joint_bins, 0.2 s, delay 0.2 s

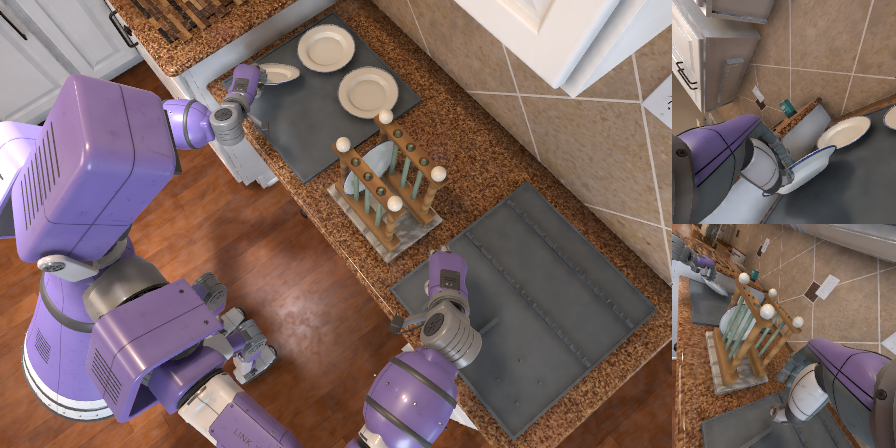R joints 78 87 -51 100 113 -49 -34, 497 -380 227, 14 10 -98, 79 59 17, 33, tips 15 23 124, 23 71 126, 6 71 125, -10 40 66. L joints 57 43 -50 109 -23 -89 85, 575 296 108, 46 37 -81, -64 -50 -59, 0, tips 15 -37 123, 24 -52 125, 6 -52 125, -10 -40 62. Torso joints 418. Base. Camera 249 -430 1118, 19 27 -94, 74 -67 -5

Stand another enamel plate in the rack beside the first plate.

128 128 128 128 128 128 128 88 128 128 128 128 128 128 128 128 128 128 128 128 126 129 119 143 113 122 119 0 128 127 128 128 130 128 128 130 128 128 128 128 128 128 128 128
